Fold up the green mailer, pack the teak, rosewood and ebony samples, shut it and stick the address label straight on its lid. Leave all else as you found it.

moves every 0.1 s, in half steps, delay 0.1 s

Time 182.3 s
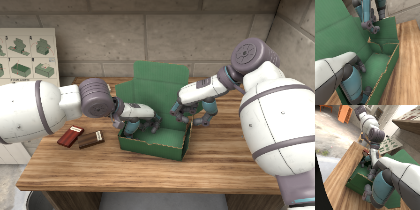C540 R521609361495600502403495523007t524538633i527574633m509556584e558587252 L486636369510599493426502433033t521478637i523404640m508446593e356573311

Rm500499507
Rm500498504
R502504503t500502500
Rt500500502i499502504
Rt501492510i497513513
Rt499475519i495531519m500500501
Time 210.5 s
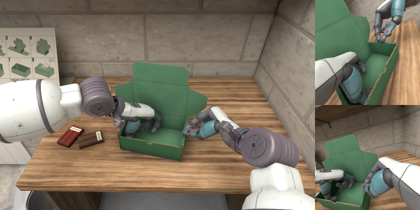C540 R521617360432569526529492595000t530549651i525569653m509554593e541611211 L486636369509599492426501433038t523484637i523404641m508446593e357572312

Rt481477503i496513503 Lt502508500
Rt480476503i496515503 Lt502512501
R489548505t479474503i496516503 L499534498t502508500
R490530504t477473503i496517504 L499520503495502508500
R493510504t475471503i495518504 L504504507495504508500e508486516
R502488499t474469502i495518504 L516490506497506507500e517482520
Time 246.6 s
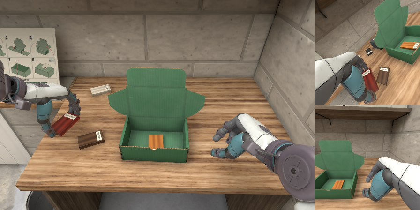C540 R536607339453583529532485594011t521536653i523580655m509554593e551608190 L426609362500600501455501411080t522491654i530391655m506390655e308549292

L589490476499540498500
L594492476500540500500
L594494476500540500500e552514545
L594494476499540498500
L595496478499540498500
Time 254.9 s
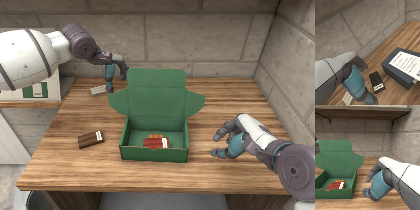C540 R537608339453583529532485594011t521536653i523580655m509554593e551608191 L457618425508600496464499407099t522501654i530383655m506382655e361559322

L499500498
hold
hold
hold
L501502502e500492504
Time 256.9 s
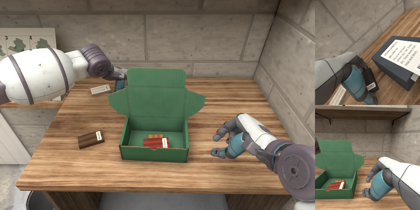C540 R536607339453583529532485594011t521536653i523580655m509554593e551608191 L461633425500600500464500407099t522502654i530383655m506383654e368564321

Lt500496500i500501500m500502500
Lt500489501i500506501m500504500
Lt500483501i499511501m500506500
Lt500485500i500510500m500507500
L500502500t500495500i500504500m500503500
Lt500504499i500498499
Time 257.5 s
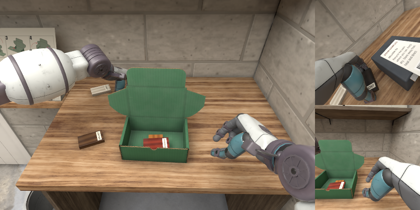C540 R536607339453583529532485594011t521536653i523580655m509554593e551608191 L461633425500600500464500407082t522490654i530389655m506388654e368564322

Lt500506499i500497499m500499500
Lt500501500i500499500m500499500
Lt500496500i500502500m500500501
Lt500499500m500502501
Lt500499500i500501500
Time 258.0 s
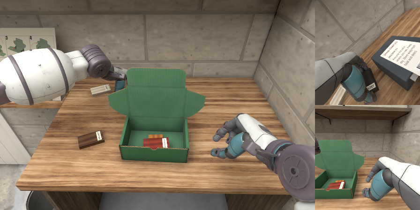C540 R536607339453583529532485594011t521536653i523580655m509554593e551608191 L461633425500600500464500407084t522493654i530389655m506388655e368564321

Lt500493500i500504500m500504500
Lt500485500i500508501m500506500
Lt500484499i500509500m500506499
Lt501483499i500511500m500508499
hold
Li500511500m500509499
Lm500508500
hold
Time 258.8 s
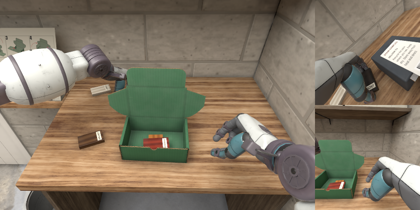C540 R536607339453583529532485594011t521536653i523580655m509554593e551608191 L461633425500600500464500407080t522490653i530391655m506390654e368564321

hold
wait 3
L501458497
L499416491e473468513
L497388481e458460512
L490400462500504500500e450466503
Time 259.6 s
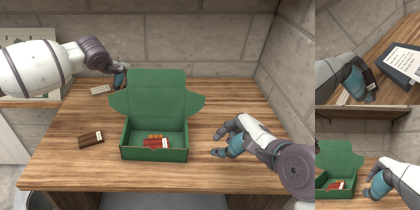C540 R537607339453583529532485594011t521536653i523580655m509554593e551608191 L461619423500600501464501407080t522491653i530391655m506390655e363559323

L471428443498512501500
L451448434500522500500
L432474427497530499500
L424490422497534499500
L428492418497534499500e396474455
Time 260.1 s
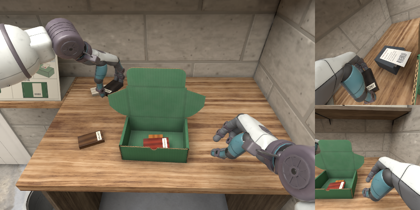C540 R536607339453583529532485594011t521536653i523580655m509554593e551608191 L448608405500600501446501416080t522491653i530391655m506390655e340555316

L440496410497534499500e404472454
L458496404497534499500e417474456
L474498396497532499500e431480459
L488500392497530499500e442482461
L497500391497528499500
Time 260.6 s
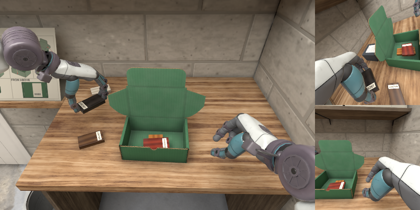C540 R536607339453583529532485594011t521536653i523580655m509554593e551608190 L438608380500600501425501434080t522491653i530391655m506390655e319549304

L508496393497530499500
L522498396497532499500
L551496416497530499500
L579496438497528499500
L601494457497528499500
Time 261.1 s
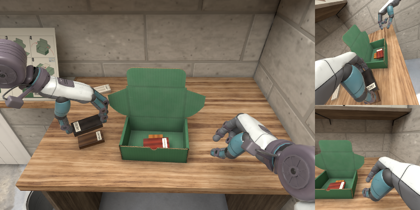C540 R536607339453583529532485594011t521536653i523580655m509554593e551608191 L447607357500600501410501456080t522491653i530391655m506390655e318550302

L607492470497526499500e576522551
L608492476498524501500e584518553
L605492476500524500500e586518549
L606492473500524500500
L605494476499524498500
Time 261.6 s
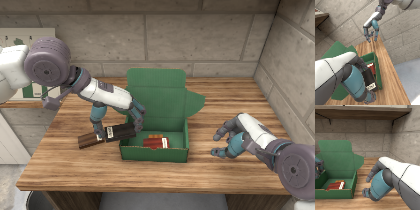C540 R536607339453583529532485594011t521536653i523580655m509554593e551608191 L474605349499600500403500477080t522491653i530391655m506390655e339555315

L607496482499524498500
L598506497500524500500
L567526531
L531550561
L506576558501500497500e524520497
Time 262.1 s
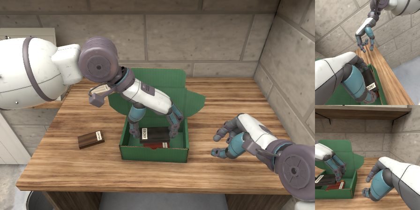C540 R537607339453583529532485594011t521536653i523580655m509554593e551608191 L495610353499600500400499492080t522491653i530391655m506390655e360559322

L498590534e514526489
L497574514t499483499
L498546504
L500520500
hold
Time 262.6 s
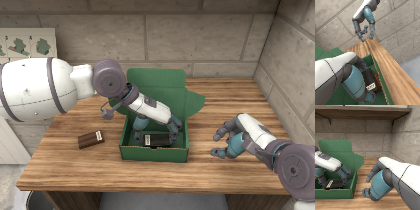C540 R537607339453583529532485594011t521536653i523580655m509554593e551608191 L495625358500600500400500493080t521491653i530391655m506390655e363564320

L497502499
hold
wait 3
L499500498
hold
Lt501483499m501508499
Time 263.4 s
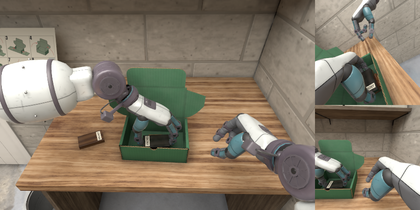C540 R536607339453583529532485594011t521536653i523580655m509554593e551608191 L495625358501600500400501492080t521491653i530391655m506390655e362564320

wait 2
Rt500499501i500502501m500500501
Rt500488503i500514503m499501513
Rt500472502i502530502m498512537
Rt500461499i502538499m497547555
Rt501464496i506530497m498571544
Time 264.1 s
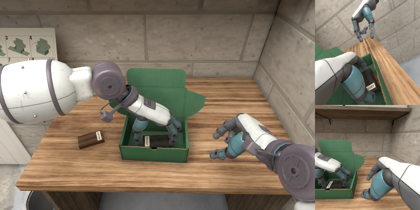C540 R536607339453583529532485594044t521517656i524603658m507560622e551608191 L495625357501600500400501492080t521491653i530391655m506390654e362564320

Rt501476496i505519496m499561520
Rm500530503 Lt502482499i499510500m500507499
Rm500510499
hold
hold
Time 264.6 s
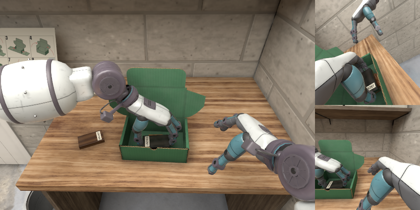C540 R536607339453583529532485594119t522486652i529625655m505629654e551608191 L495625357501600500400501492080t522491653i530391655m506390654e362564320

Lt501474498i500516500m500510499
hold
L498500501500502500500t501476498i500515500
L499500503t500482499i500510500m500507499
Lt500494500i500503500m500502500
Lt500501500i500499500m500499500
L498500501
L498500501500502500500
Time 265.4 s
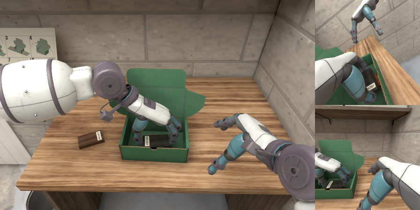C540 R536607339453583529532485594119t522486652i529625655m505630654e551608191 L495625358501600500400501493083t522492653i530390655m506389654e362564320

hold
L500494500t500501500i500498500m500498500
L500456496t500504500i500495500m500495500
L500418488500498500500t500502500i500498500m500497500
L498412475500486500500t500502500m500501500
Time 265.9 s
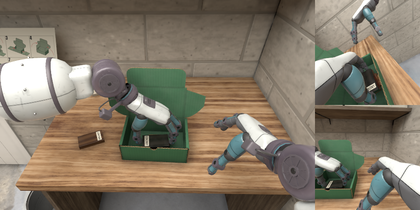C540 R536607339453583529532485594119t522486652i529625655m505630654e551608191 L494620357501600500400501494089t522495653i530386655m506386654e361561321

L497432462498472501500t499498500m500502500
L496446453498464501500i500503500m500504500
Rt500502500i501502499m500498500 L498446456500462500500t499496500i500502500m500501500
R498500501t500503501i501501500 L496452467502464499500t500487500i500507500m500504500
R497502502500498500500t500508502i500497500m500495500 L494460480503466498500t500498500i500501500
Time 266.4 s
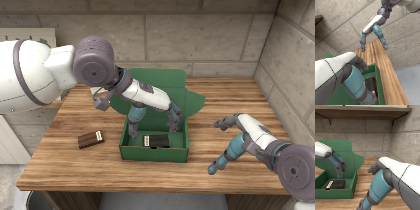C540 R536607339453583529532485594119t522486652i529625655m505629654e551608191 L494604348501600500404500471084t521493653i530389655m506389654e357560320

R495502503503498501500t499504501i500502499m500497500 L494468490505468497500t500498500i500503500m500505500
R495500503503498501500t500506501i500503499 L494472494505468497500t500500499i500504500m500505500e498504497
R495502503501498502500t500511502i500501500m500497501 L493472497505470497500t500497500i500504500m500505500
R495500503501498502500t500502500i500505499m500496501 L494470499506470498500t500496500i500504500m500505500
R495502503501498502500t500500499i500502498m500495500 L494472499506470498500i500504500m500505500
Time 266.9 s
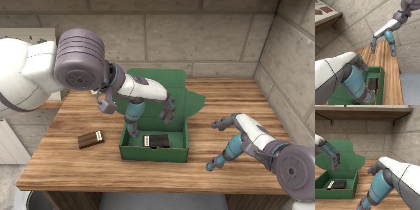C540 R535608340452583530531484594104t522498655i530621656m505624655e550608191 L492594346504600505419506442070t521486653i530395655m506396654e355562319

R493502504501498502500t500499499i500500499m500496500 L494470502508470497500t500496500i500504500m500505500
R493502504501498502500t500502500i500496499m500496500 L493468504507470496500i500505500m500505500
R494502502501498502500i500504499m500499500 L495468503505470497500t500496500i500505500m500505500
R494502502501498502500t500511501i500501500m500497500 L494470502506470498500t500497500i500505500m500504500
R495502503501498502500t500501500i500505499 L494470502506470498500t500496500i500505500m500504500
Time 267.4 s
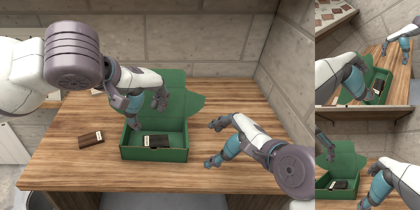C540 R533608340450582529529484594100t522499654i530621656m506619655e550608191 L490586347505599511438511422058t521481653i530402655m506404654e359565318

R495502503501496502500t500501499i500499499m500495500 L494470502506470498500t500496500i500505500m500504500
R495502503t500500499i500496499m500495500 L494470502506470498500t500496500i500506500m500505500
R495502503501498502500i500492499m500495500 L495472503506470498500t500496500i500505500m500504500e533502510
R495502503502498503500t500504500i500491499m500495500 L494472506506468498500t500496500i500505500m500504500e535500511
R494502502t500504500i500491500m500495500 L497472507506468498500t500496500i500504500m500504500e537500510
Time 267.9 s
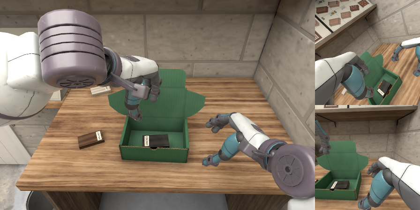C540 R532608341448581529527483595089t522504653i529614655m506612655e550608192 L488578348504598517462517409045t522475653i530410655m506411654e367566320

R495500503503498501500t500504500i500491500m500495500 L497474507506470498500t500496500i500505500m500505500e539502509
R495500503503498501500t500504500i500495500m500495500 L496476509506470498500t500496500i500504500m500504500e540502507
R495502503501498502500t500504500i500497500m500495500 L497478514506470498500t500496500i500504500m500504500e541500509
R495500503501498502500t500504500i500496500m500495500 L499468529506474498500t500496500e535490513
R497502502501498502500t500505500i500496500m500495500 L498466546504482500500t500499500i500502500m500501500e525480517
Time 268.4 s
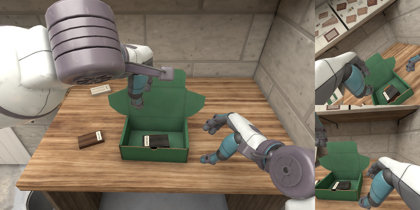C540 R530608342447579529525482595074t522510653i529604655m506604655e550608192 L487571351503597523489523403032t522470653i530417655m506417654e376566322

R495502503501498502500i500496500m500495500 L500466571503490501500t500494499i500505499m500502500e513472520
R495502503501498502500t500505500i500495500m500495500 L503468593t500499500i500500499m500501500e504466521
R494502502501498502500i500495500m500495500 L503474605500500500500t500499500i500500499e500466519
R495502503501498502500t500505500i500495500m500495500 L503484602i500498500m500499500e501472516
R495502503501498502500i500495500m500496500 L504518569494500499500i500499501
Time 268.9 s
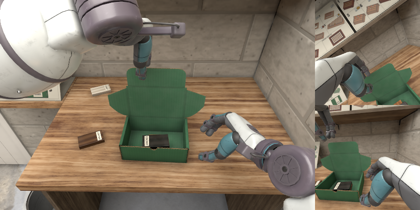C540 R529609343445578529524481595060t522516653i529597655m506596655e550608193 L488563372501597524495524403027t522466653i530419654m506419654e378558327

R495502503501498502500t499505500i500494500m500496500 L503548534490500499500t500499500
R494502502504496502500i500495500m500496500 L501562509491502501500
R494500502t500505500i501495500m500495500 L498552501496502500500
R497502502501498502500t500505500i501496500m500496500 L497532499
R495502503501498502500t500506500i500495500m500495500
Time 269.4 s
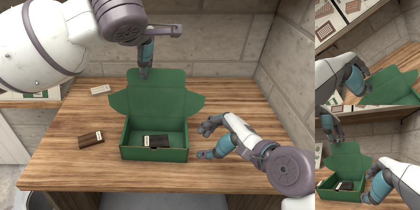C540 R528609343443577529522480595046t521523653i530589655m506589655e550609193 L488574379500598517495517402027t522466653i530418655m506418654e378563324

R495502503501498502500i500496500m500496500
R490508504501498502500t500505500 L502502499
R474532514t500505500
R457554522t500504499i500497499m500498499
R465554520t500507499i500495499m500497499
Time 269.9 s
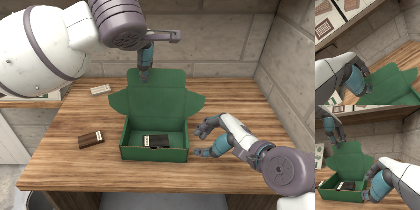C540 R523614346442576529520480596034t521530653i530584655m506584655e546610195 L488575379501598518495518402027t522466653i530418655m506418654e378563324

R485538510t500501500i500501500m500501500
R500524500m500501501
Ri499505501
hold
Ri498503501
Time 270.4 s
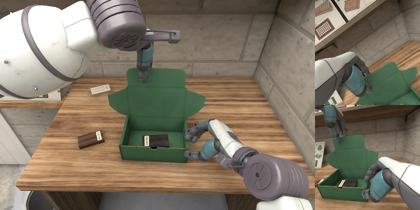C540 R520618347442575531521477595031t521532653i531583654m506584655e544611194 L488575378501598518495518402027t522466653i530418655m506418654e378563324

hold
Ri497504502
L503498505
L504498510
Ri497505501 L504498510
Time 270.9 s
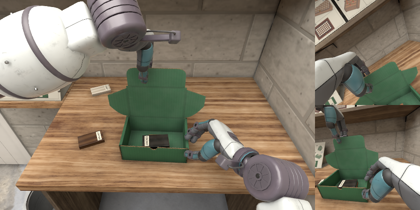C540 R520618347441575531521477595031t521532653i531583654m506584655e544611194 L488575378501598518495518402027t522466653i530418655m506418654e378563324

hold
hold
Ri497506501 Li500501500
L502500503497498499500t499497500i500504500m500504500
Lt499496500i500505500m500505500
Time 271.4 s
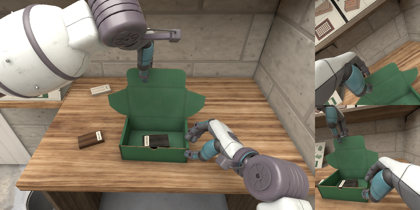C540 R520618347441575531521477595031t521532653i530583654m506584655e544611194 L488574379501599517495517402025t522465653i530420655m506419654e378563324

Ri498506502 Lt500496500i500506500m500505500
L500502504498500501500t500496500i500505500m500505500
Ri498507502 Lt500496500i500505500m500505500
L500502504497500499500t500496500i500504500m500505500
L500502504497498499500t500496500i500504500m500505500
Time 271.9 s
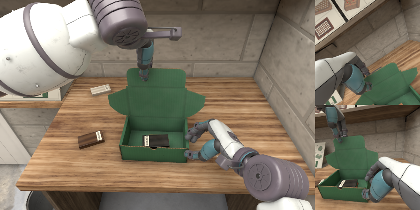C540 R520618347441575531521477595031t521532653i529583655m506584655e544611194 L488574378501599516496516401011t521459653i530428655m506427655e378563324

Lt500496500i500506500m500505500
Ri498508502 L502502503498500501500t500496500i500506500m500505500e500492504
L502502503498500501500t500496500i500505499m500505500
L502502503500500500500t500496500m500504500
Ri498509501 L502504492514500500500t500495499i500505499m500501499
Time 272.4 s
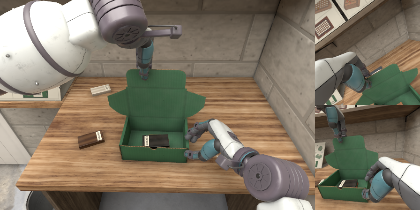C540 R520618347441575531520477595031t521532653i529583655m506584655e544611194 L488574378501599515496515401000t521454654i530434655m506433655e378562325

L500508478529500501500t501487495i500510496m500503497
L502510473535500499500t502479492i499515494m501507496
L501512476537500498500t502478491i499516493m501508496
Ri499509501 L502514480538500500500e478514488
L501516483538500500500e481512489
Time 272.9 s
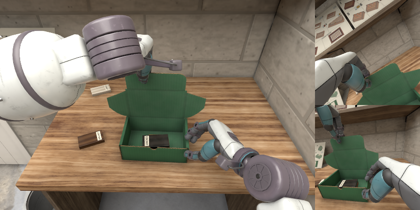C540 R520618347441575531520477595031t521532653i530584654m506584655e544611194 L487575373502590543497543410000t521452653i530435655m506434654e373566321

L502518485538500500500e484514486
L502522485537500498500m500508496e488518484
Ri498509502 L502524485537500498500e489518486
Ri498508502 L501528487536500501500
L502532489536500501500
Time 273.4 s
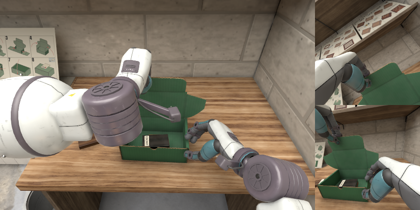C540 R520618347442575531520477595032t521532653i530585654m506584655e544611194 L487576368503571570498570429000t521451652i530434655m506433655e370570318

Ri498507502 L502536492538500500500
L503540493538500500500e499518487
L503542493536500501500
L502542496536500501500
Ri498505501 L502544496536500501500
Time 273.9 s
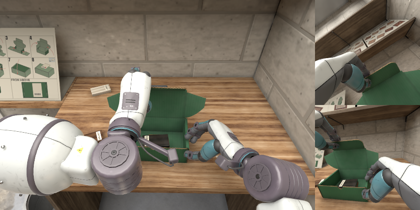C540 R520618347442575531520477595032t521532653i530585655m506584655e544611194 L487581365503544590499590456000t521451652i530434655m506433654e370574315

L503544498538500500500e512518490
L504546502537500498500
Ri498505501 L504552507535500499500e519530478
L504556510533500500500t502484494i499513495m500506498e519542467
Ri498505501 L503544508522500500500t501494498i500504498m500502499e512532474
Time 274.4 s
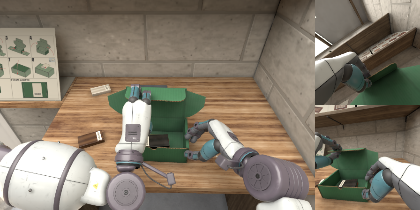C540 R520618347442575531520477595032t521532653i530585655m506584655e544611194 L487590364503512599500599488000t521453653i530434655m506433654e374581310

Ri498505501 Lt500499500i500499500m500499500
Ri498504501 L504508507498500501500t500499499
L503506505496500500500t500498499i500501500
L503504505496500500500t500499499i500501499
Lt500500499i500500499m500499499
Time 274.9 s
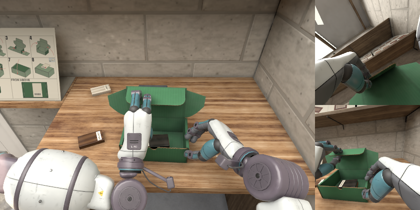C540 R520618347442575531521477595032t521532653i530584655m506584655e544611194 L487592365504509600500600491003t521454653i530431656m505431655e374583308

Lt500504499i500496499m500495499
L502506503496500500500t500503500i500497499m500497499
L504512500491500501500t500506501i500493499m501494500
L507520496487500501500t500505501i500494499m501495500
L508526497481500500500t500508501i499492499m501492500
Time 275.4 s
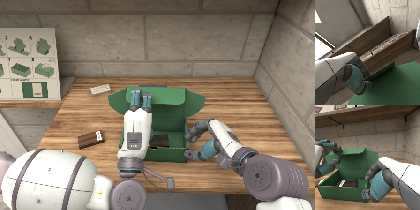C540 R520618347442575531521477595032t521532653i530584655m506584655e544611194 L487593364503514599500599486017t521460653i530422654m506422654e374584308

Ri498504500 L507530500477500501500t500505501
L505534508477500501500t500507500i499495499m500494499
L504536514479502501500t500506500i500495499m500496499
Ri498503501 L503528512487502501500t500504500i500496500
Lt500501500i500499500m500502499
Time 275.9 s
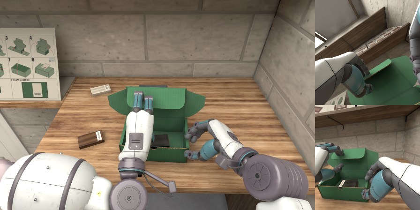C540 R520618347442575531521477595032t521532653i530585654m506584655e544611194 L488600364504530595499595470038t521469653i529412653m506409654e373586305

Lt500499500i500503501m500506499
Ri498503501 Li501504501m500507499
Li501504501m500508500
Li501504500m500507500
Lm500506500
